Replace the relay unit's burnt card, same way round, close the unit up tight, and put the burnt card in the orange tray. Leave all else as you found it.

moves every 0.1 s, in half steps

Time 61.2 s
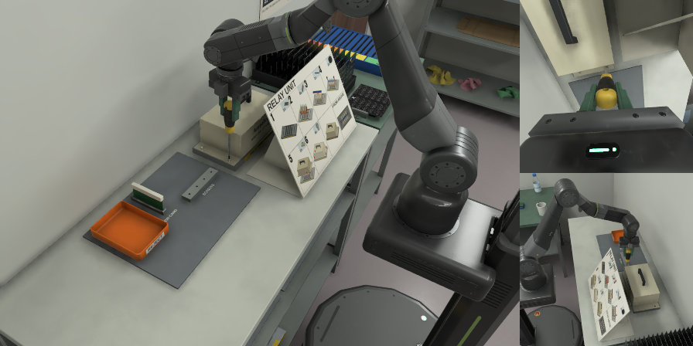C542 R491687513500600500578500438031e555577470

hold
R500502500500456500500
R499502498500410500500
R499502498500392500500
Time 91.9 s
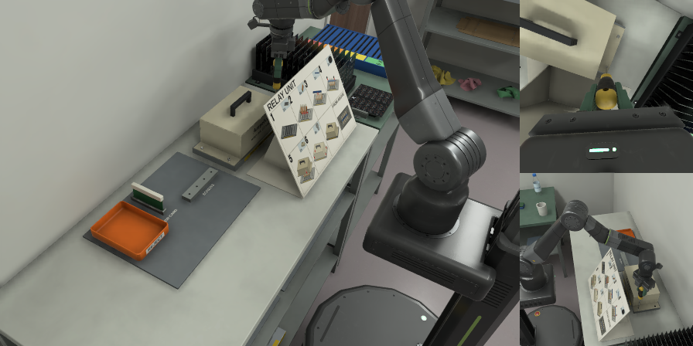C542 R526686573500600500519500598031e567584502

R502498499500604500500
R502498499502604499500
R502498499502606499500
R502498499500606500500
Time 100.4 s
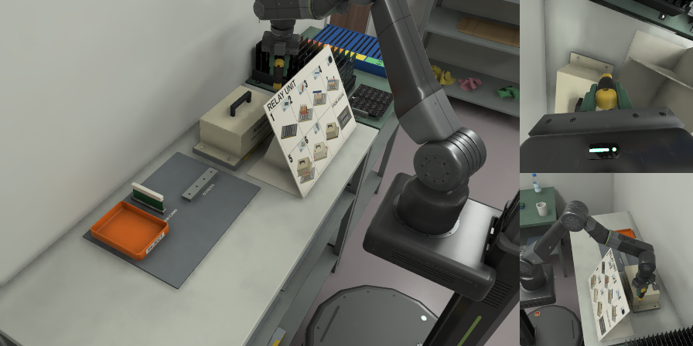C542 R526687573500600500600500496031e567585503

R498502494500392500500
R499502496500390500500
R499502496498390501500
R499502496498392501500
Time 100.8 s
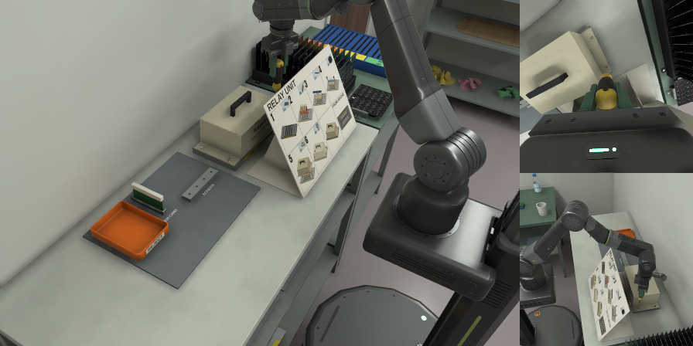C542 R526687573500600500573500569031e567585502

R500502494500392500500
R500502494500390500500
R500502496498390501500
R500502496498392501500
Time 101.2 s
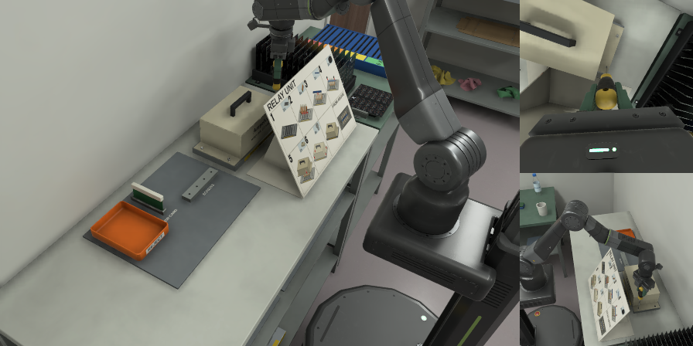C542 R526687573500600500511500599031e566585502

R502502495500392500500
R502502493501390502500
R502502495500390500500
R503502497498392501500
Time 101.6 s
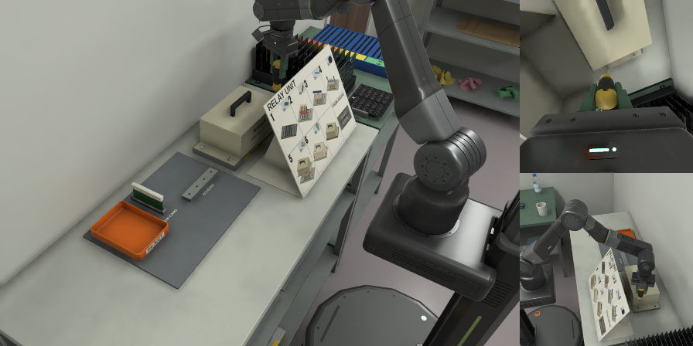C542 R526687572500600501430500571031e567584501

R503502497498392501500
R503502497500392500500
R503502497500390500500
R503502497500390500500
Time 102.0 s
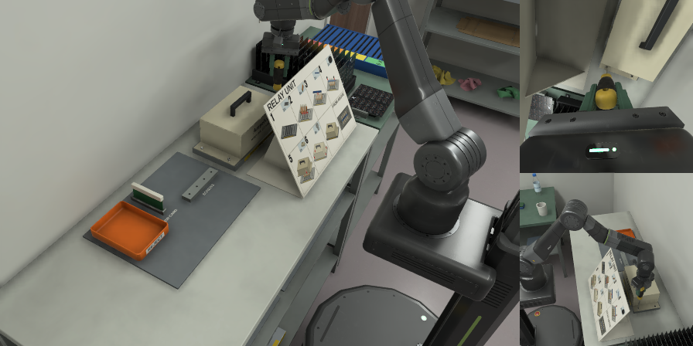C542 R526687572500600500400500499031e567584502

R503500497498400501500
R501496497500444500500
R501490497500496500500
R499490496500548500500
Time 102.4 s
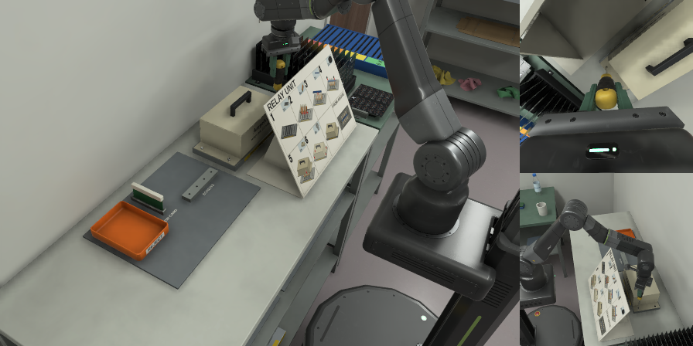C542 R527687572500600500409500459031e567584501

R499494496500586500500
R499498498500602500500
R499498498500606500500
R499496498500606500500
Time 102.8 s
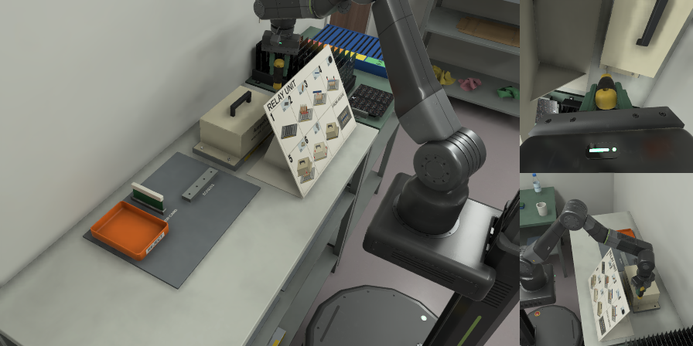C542 R526686572500600500402500518031e567584501

R497496499502604499500
R497498499502604499500
R499498498500606500500
R500498500500606500500
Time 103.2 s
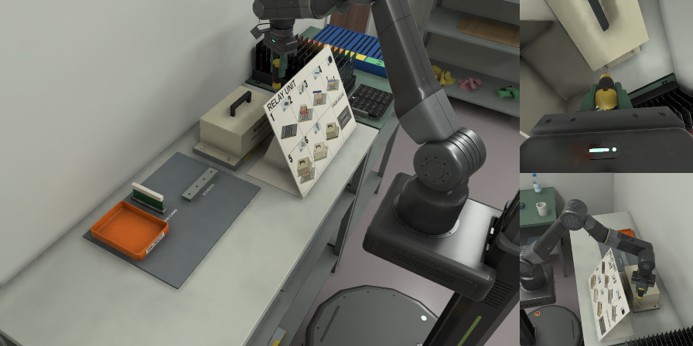C542 R526686572500600500452500588031e567584501

R500498500500606500500
R500498500500604500500
R502498499500604500500
R502498499500606500500
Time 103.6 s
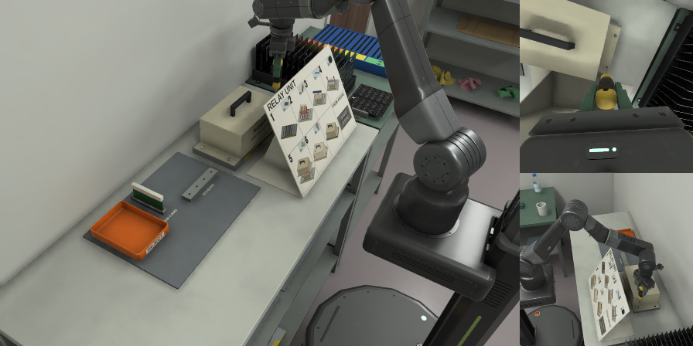C542 R526686573500600500527500596031e567584502

R502498499500606500500
R502498499500606500500
R504498499500598500500
R504500499500562500500
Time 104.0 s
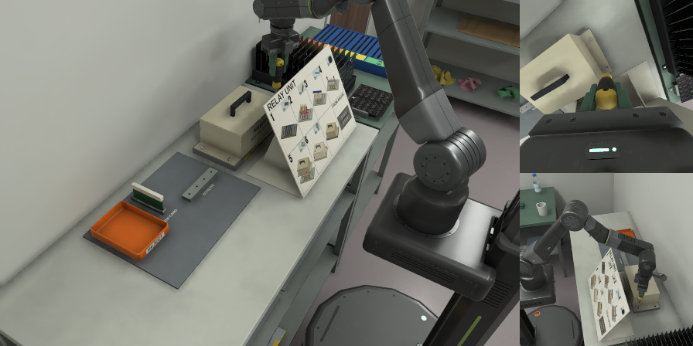C542 R526686573500600500587500550031e567584502

R501504497
R501506497
R501504497500500500500
hold
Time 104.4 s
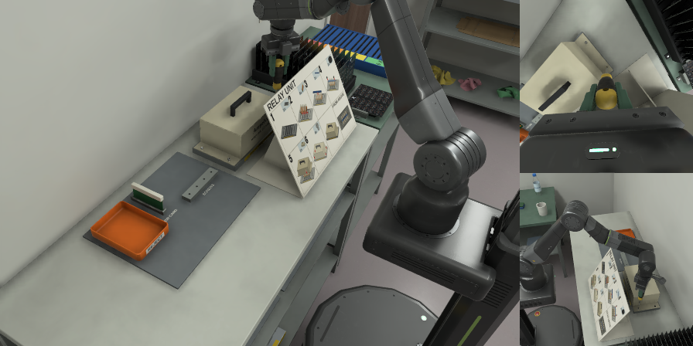C542 R526687573500600500591500541031e567585502

R499502498
hold
hold
R500502496500454500500
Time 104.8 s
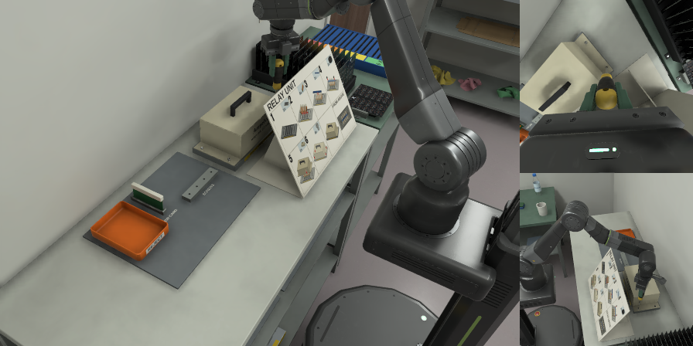C542 R526687573500600500591500541031e567585502

R500502496500408500500
R500502494500390500500
R500502494500390500500
R500502496498390501500
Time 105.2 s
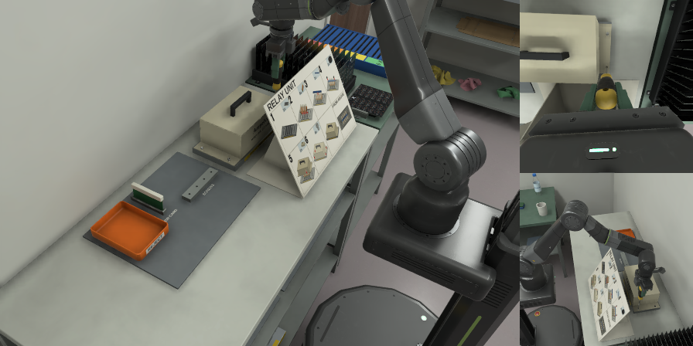C542 R526687573500600501531499595031e567585502

R500502496498388501500
R500502496498388501500
R502502493500388500500
R502502495500388500500
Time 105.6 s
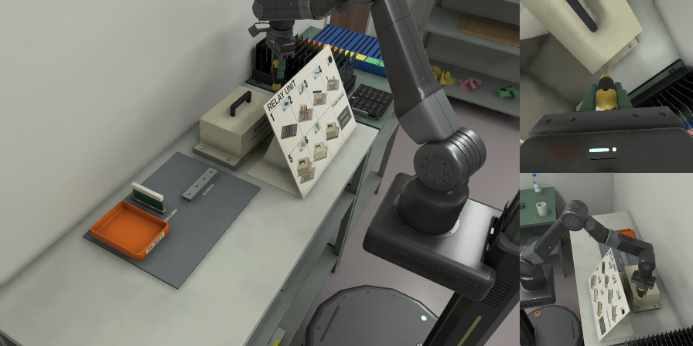C542 R526687572500600500452500588031e567585502

R502502495500388500500
R503502497498388501500
R503502497498388501500
R505502496498390501500
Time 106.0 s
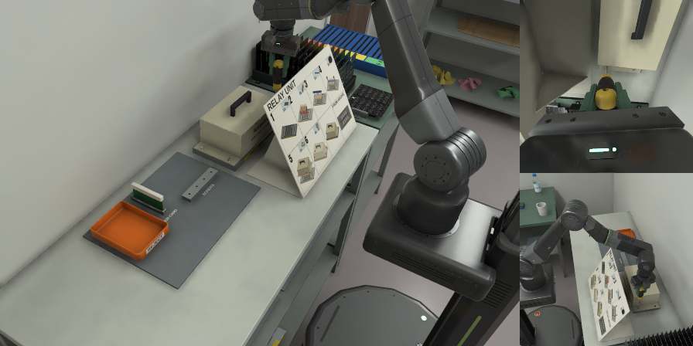C542 R526687572500600500403500524031e567584502

R503502497500396500500
R503502497500434500500
R501502497500474500500
hold
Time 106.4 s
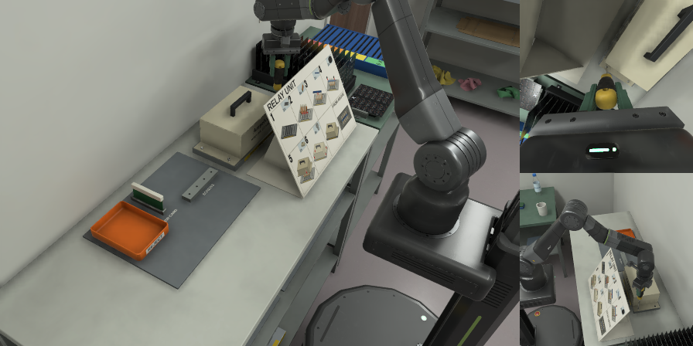C542 R527687572500600500401500485031e567584502

hold
R501494497
R501484497
R501470497
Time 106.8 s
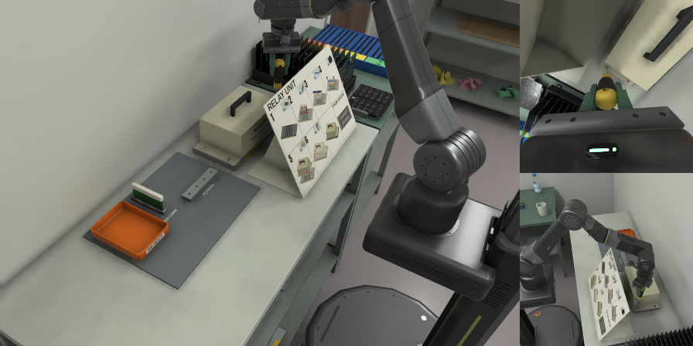C542 R527686572500600500401500485031e567584501

R501466497500504500500
R498476501500516500500
R494490502500534500500
R489498506500558500500
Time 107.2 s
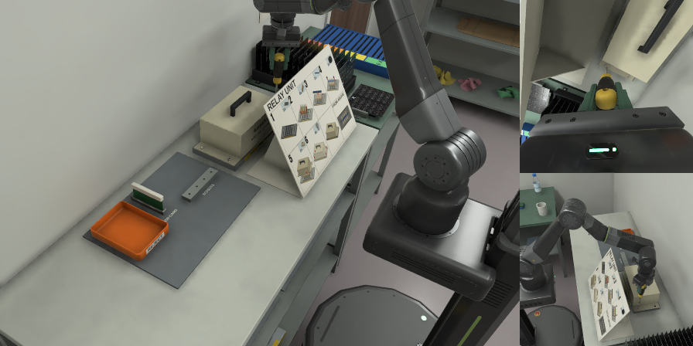C542 R526681573500600500400500503031e568583500

R484498508500580500500
R482498509500594500500
R483498511502600499500
R483498511502600499500
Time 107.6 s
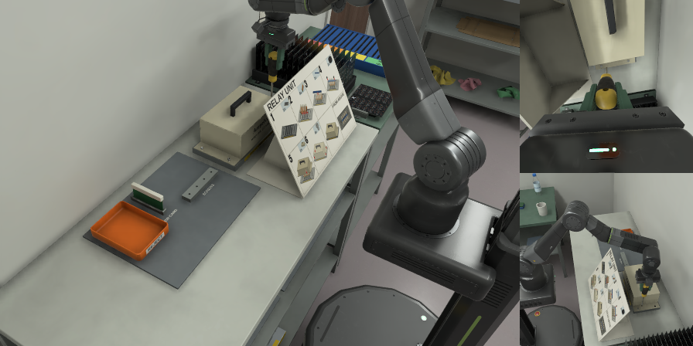C542 R522681575500600500426500567031e566585502

R481498511500600500500
R481496511500602500500
R483498511500602500500
R482498509502602499500
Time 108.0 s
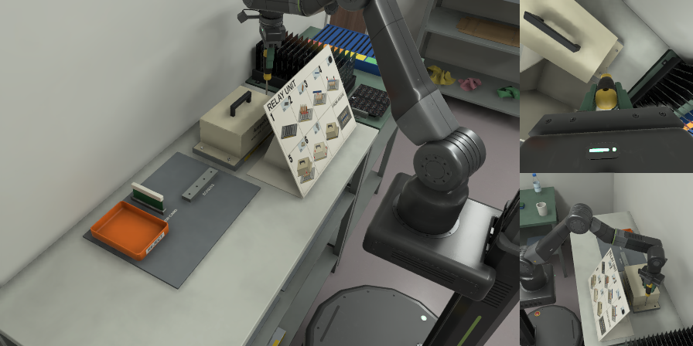C542 R518681578500600500483500598031e563589504

R480496509502602499500
R480496509500602500500
R483498511500602500500
R483498511500602500500
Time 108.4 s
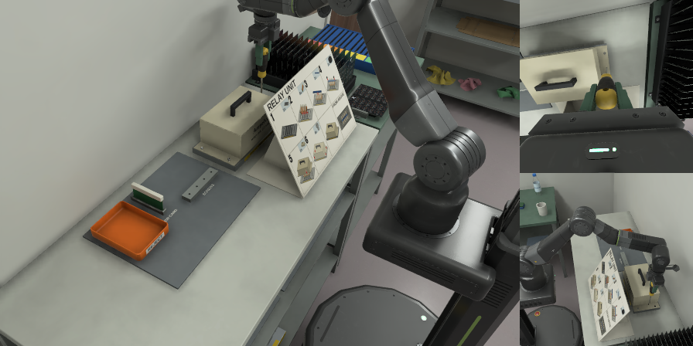C542 R513681581500600500563500578031e560593506

R483498511500602500500
R481496511502602499500
R483498511502602499500
R482498509501600502500
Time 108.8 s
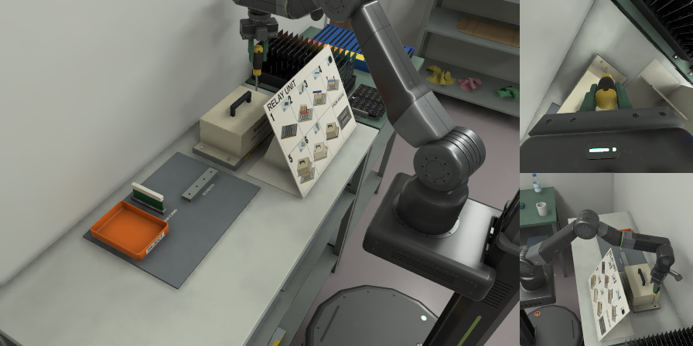C542 R509681584500600500599500513031e558597508

R482496509501594502500
R484498508500582500500
R488498507500568500500
R492498503500548500500
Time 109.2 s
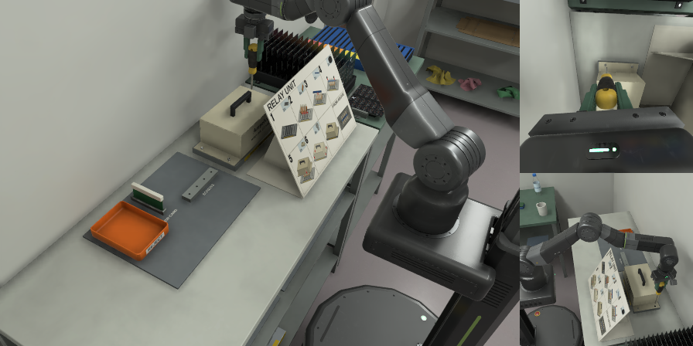C542 R506681586500600499590500457031e555601510

R496496501502530499500
R497496499502516499500
hold
R501498497
hold
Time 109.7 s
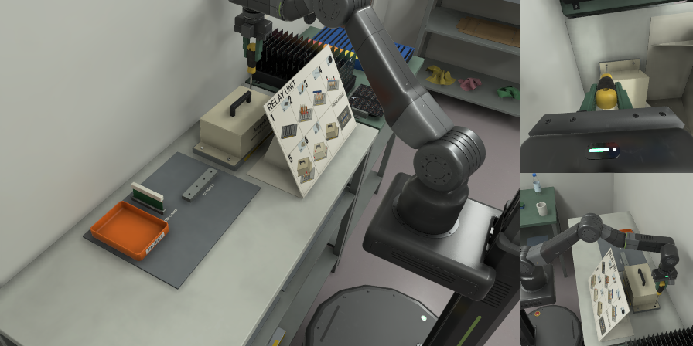C542 R505681586500600500586500448031e555602510

hold
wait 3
R501510497500498500500
R500522496500494500500
R500524496
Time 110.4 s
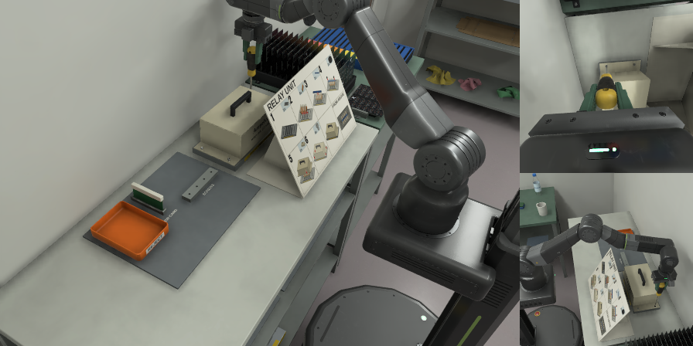C542 R505684586500600500587500451031e555603511

R500516496
R501512497
R501510497
R501510497
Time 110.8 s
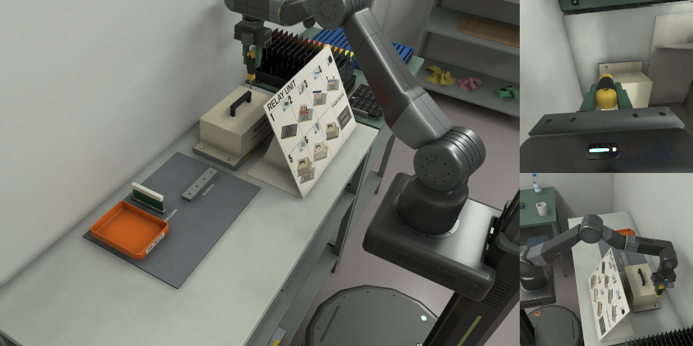C542 R505687586500600500587500451031e554604511

R501508497
R501504497
hold
hold
R499502498500454500500
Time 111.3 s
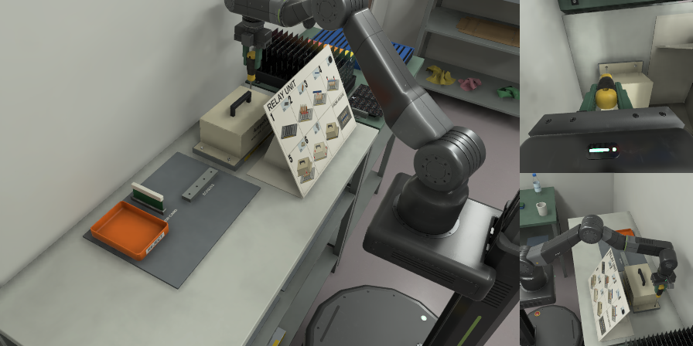C542 R505688586500600500587500451031e554604511

R499502498500410500500
R499502496500392500500
R499502496500392500500
R499502496498390501500
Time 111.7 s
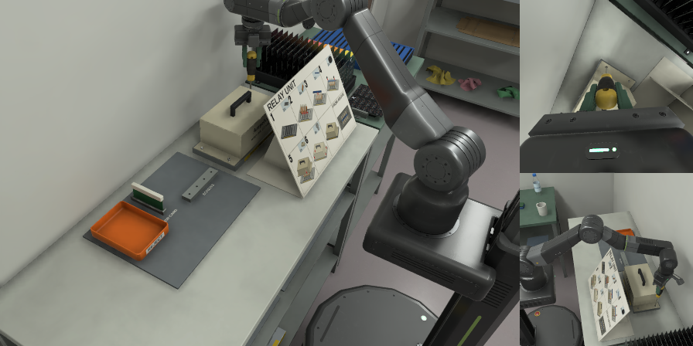C542 R505688586500600500598500520031e554604511

R500502496498390501500
R500502496498390501500
R500502496500390500500
R500502496500392500500
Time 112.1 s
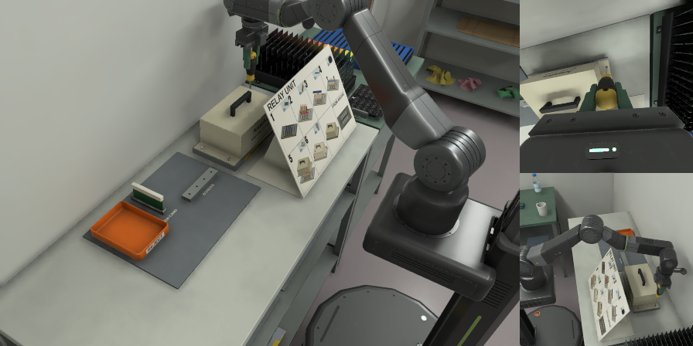C542 R504688586500600500553500585031e554604511

R502502495500392500500
R502502495500390500500
R502502495500390500500
R502502495500390500500
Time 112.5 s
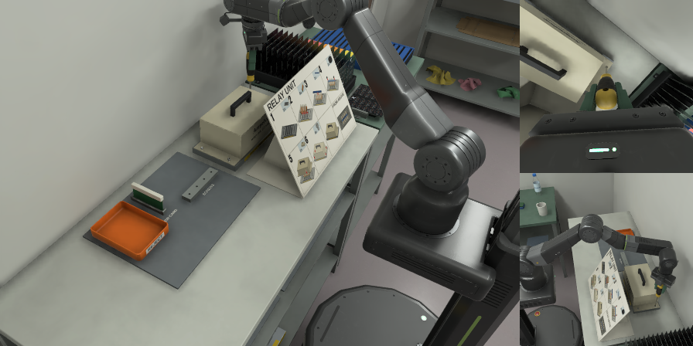C542 R504688585500600500485500599031e554603511

R502502495500390500500
R503502497500390500500
R503502497500392500500
R503502497500392500500
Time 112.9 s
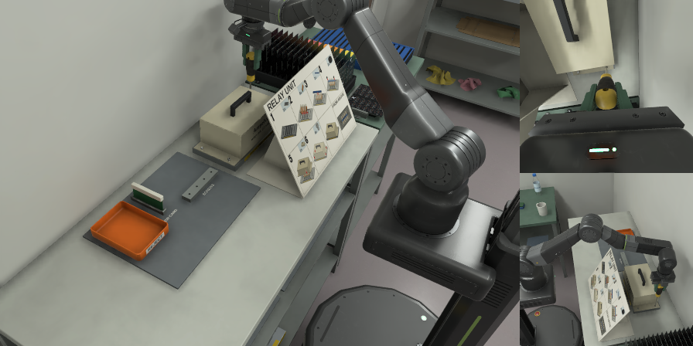C542 R505688585500600500413500550031e554603511

R504502499500390500500
R504502499500390500500
R504500499500400500500
R504496499500442500500
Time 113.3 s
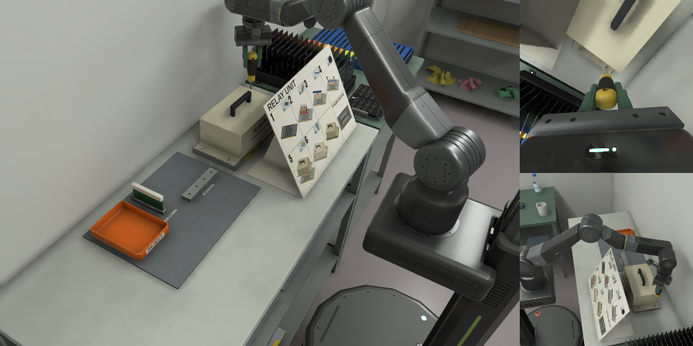C542 R505688585500600500403500474031e554603511

R501490497500496500500
R501490497500550500500
R499492496502586499500
R499496496502602499500
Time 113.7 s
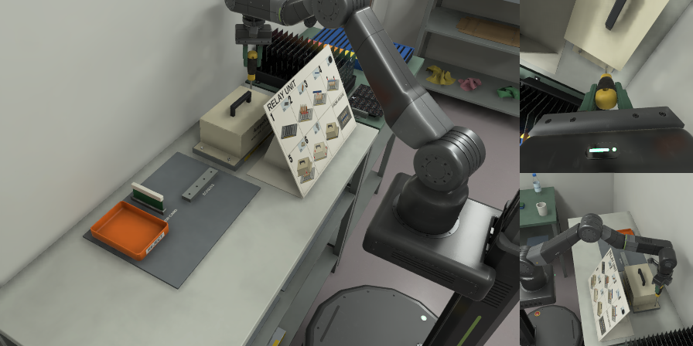C542 R505687585500600500400500501031e554602510

R499498496500604500500
R499498498500604500500
R500498500500604500500
R500498500500606500500
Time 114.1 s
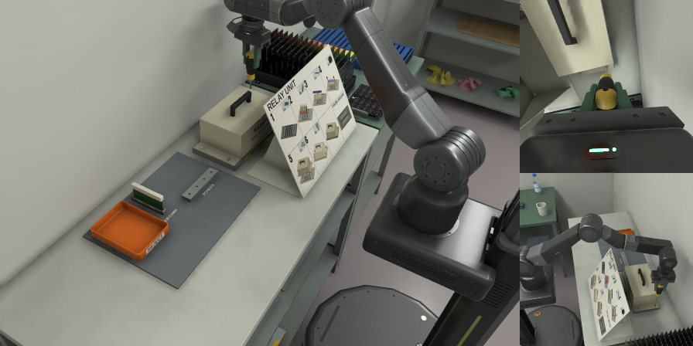C542 R505687585500600500429500571031e554603510

R500498500500606500500
R499498498499606498500
R501498497499604498500
R502498499502604499500
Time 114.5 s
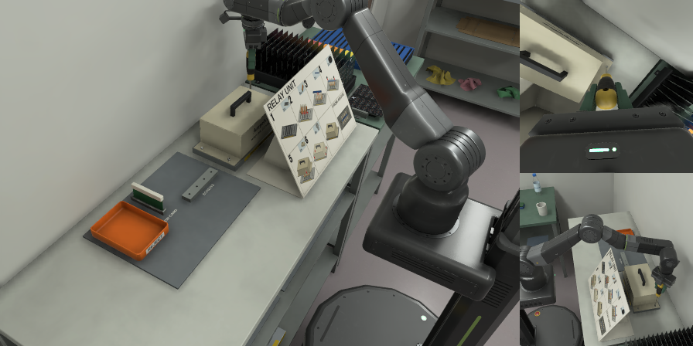C542 R504687585500600500500500600031e554604511

R502496499502606499500
R502496499500606500500
R502498499500606500500
R502498499500606500500
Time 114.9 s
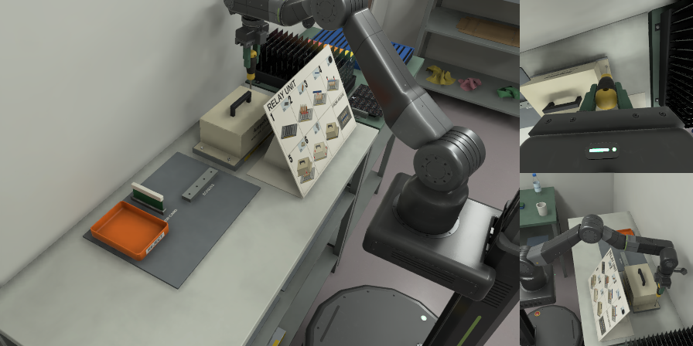C542 R505687586500600500571500570031e554604511

R501498497500604500500
R502498499500604500500
R504498499502606499500
R503498497502606499500
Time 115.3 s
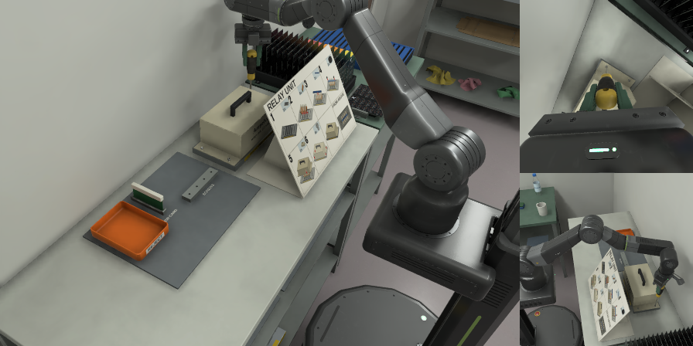C542 R505687586500600500600500499031e554604511

R503496497500604500500
R503496497500604500500
R503498497500606500500
R500498496502606499500
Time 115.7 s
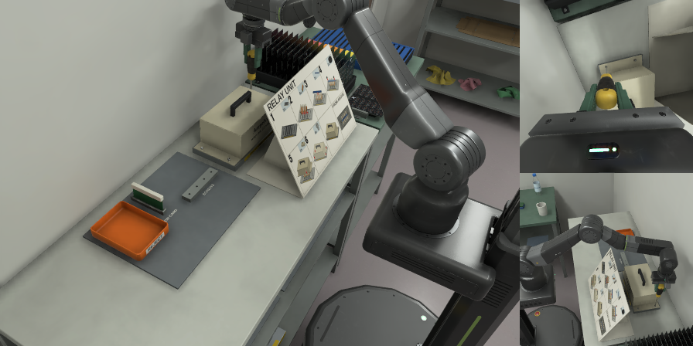C542 R505687586500600499577500436031e554603511

R503498497502598499500
R503500497500562500500
R501504497
R501506497500504500500
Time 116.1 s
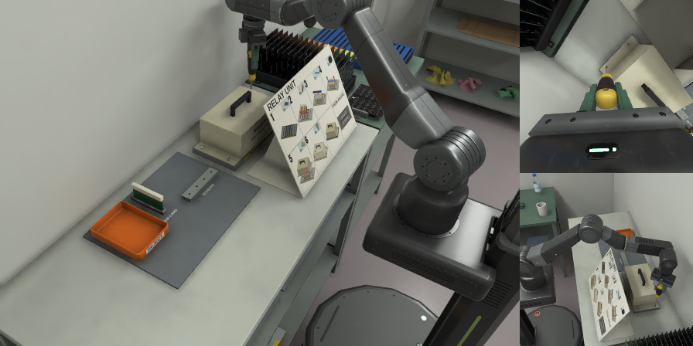C542 R506687586500600499530500405031e554603511

R500504496
hold
R501502497
hold
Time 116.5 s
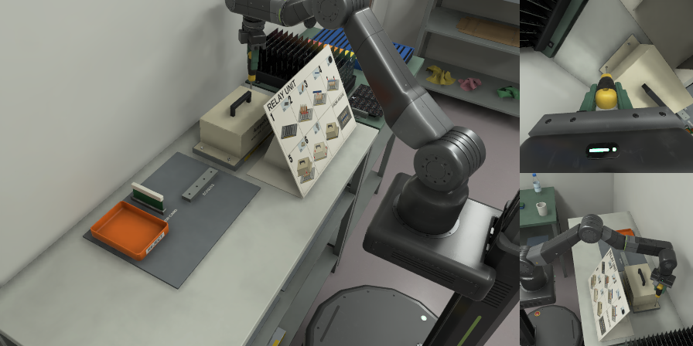C542 R506688586500600500530500405031e554603511

hold
R499502498500456500500
R499502498500410500500
R499502498500392500500
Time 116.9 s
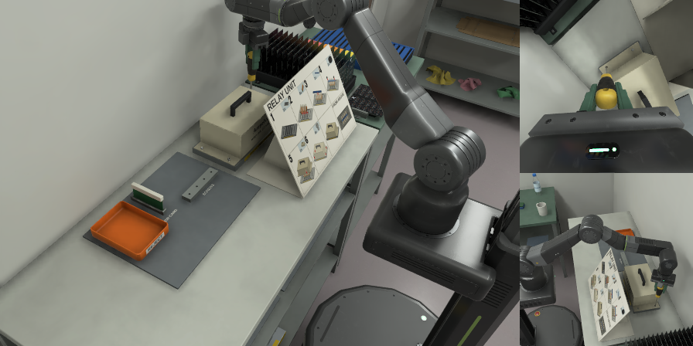C542 R505688586500600500558500419031e554604511

R499502498500392500500
R499502498500392500500
R499502498500392500500
R499502498500392500500
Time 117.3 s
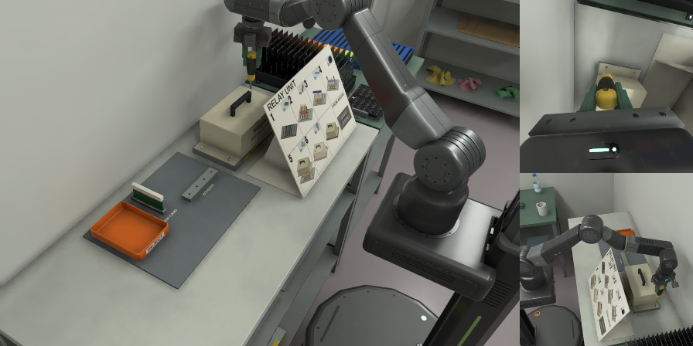C542 R505688586500600500599500484031e554604511

R499502496498392501500
R499502496500390500500
R499502496500390500500
R500502496500392500500
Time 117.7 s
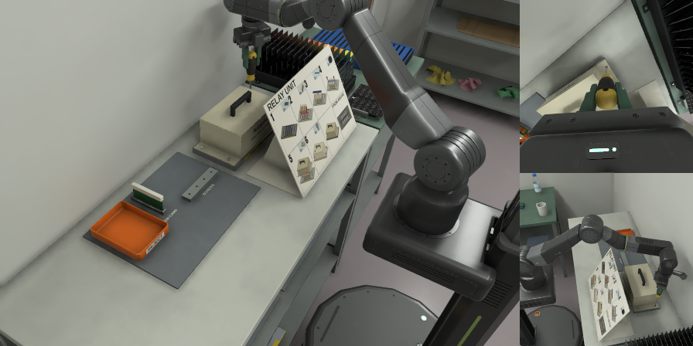C542 R505688586500600500580500560031e554604511

R500502496498392501500
R500502496498392501500
R500502496500392500500
R502502495500392500500
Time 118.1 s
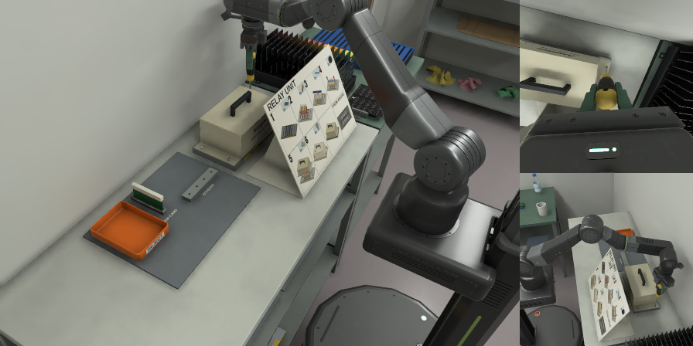C542 R504688586500600500514500599031e554604511

R502502495500390500500
R502502495500390500500
R502502495500392500500
R503502497500392500500
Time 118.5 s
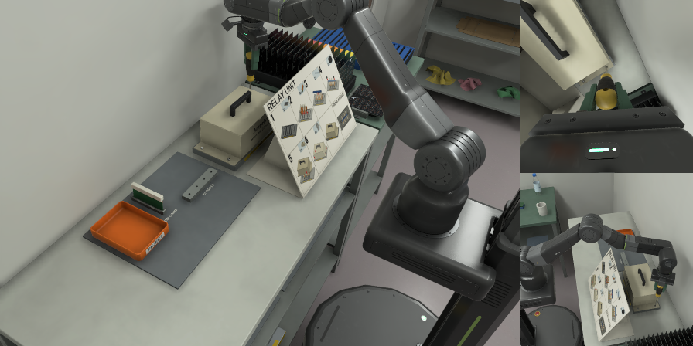C542 R505688585500600501438500579031e554603511

R503502497498392501500
R504502499498392501500
R503502497500390500500
R503502497500390500500
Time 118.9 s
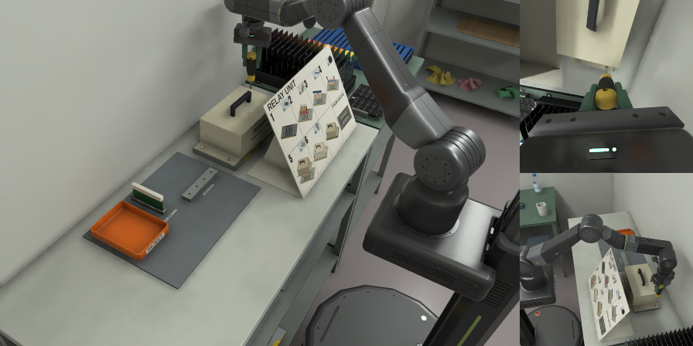C542 R505688585500600500402500521031e554603511

R503500497500400500500
R504496499500444500500
R501490497500496500500
R501490497500550500500
